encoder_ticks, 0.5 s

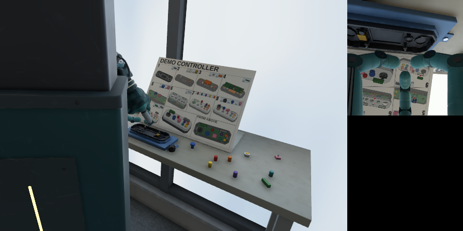R joints 15 -19 131 -38 -107 -47, 304 -148 61, 47 -28 -84, 80 54 27, 20, tips 0 -18 137, 16 9 137, -16 9 136. Torso joints 660. Base. Camera -400 -141 376, 91 -15 -38, -14 -99 6
2214,1828,3533,1619,827,1511,20,0,-18,137,16,9,137,-16,9,136,660,0,0,2048

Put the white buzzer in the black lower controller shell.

2248,1835,3549,1875,769,1908,20,0,-18,137,16,9,137,-16,10,137,660,0,0,2048
